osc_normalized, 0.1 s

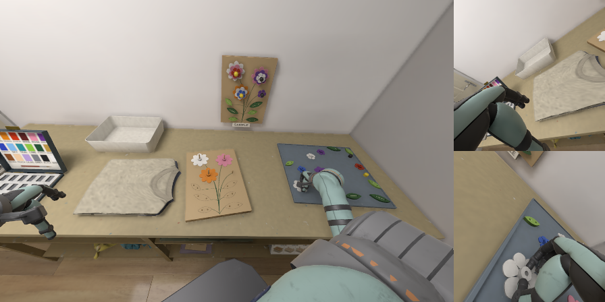R 267 -565 9, 1 0 -100, 73 -69 0, 10, tips 14 19 91, 15 47 92, 6 37 63. L 419 206 253, 0 0 -100, -100 0 0, 81, tips 13 10 103, 18 -89 104, 3 -90 105. Base. Head -30 40. Camera 113 -43 607, 60 -38 -70, -50 -87 5

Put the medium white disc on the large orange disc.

[0.000, 0.000, 0.000, 0.000, 0.000, 0.000, 0.82, -0.001, 0.024, -0.006, 0.000, 0.000, 0.000, 0.000, 0.000, 0.000, 0.000, 0.000, 0.000, 0.000, 0.000, 0.000, -1.00, 0.000, 0.000, 0.000, 0.000, 0.000, 0.000, 0.000, 0.000, 0.000, 0.000, 0.000, 0.000, 0.000, 0.000]
